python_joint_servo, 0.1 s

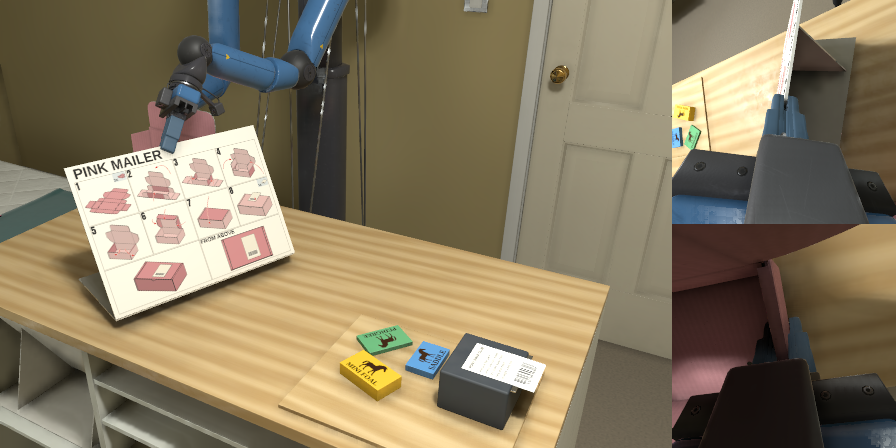R joints -16 -2 92 -4 -75 16, 464 -121 42, 26 0 -97, 2 -100 1, 13. L joints -11 29 83 -19 -72 -19, 739 156 289, 68 18 -72, -30 -82 -49, 3. Torso joints 797. Base. Camera 1669 1103 737, -78 -45 -44, -51 86 0
right.servo_j([-0.284, -0.042, 1.605, -0.078, -1.313, 0.277])
right.gripper.move(0.013)
left.servo_j([-0.193, 0.510, 1.453, -0.325, -1.258, -0.337])
left.gripper.move(0.003)
torso.move(0.797)
base.move(0.000, 0.000, 0.000)

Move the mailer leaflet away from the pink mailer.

right.servo_j([-0.282, -0.044, 1.607, -0.074, -1.312, 0.275])
right.gripper.move(0.000)
left.servo_j([-0.220, 0.576, 1.345, -0.209, -1.171, -0.504])
left.gripper.move(0.000)
